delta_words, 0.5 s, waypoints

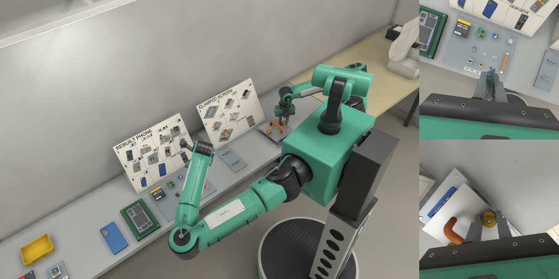R 317 1312 1400, 0 100 0, 100 0 5, 27. L -175 1121 925, -29 91 29, 71 0 70, 11. Base. Camera 1357, -7 71 70, 100 9 0

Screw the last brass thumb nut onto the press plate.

R right 2 down 1 near 3 cw 61 close 27 L right 0 tipaway 0 close 2 B500500500
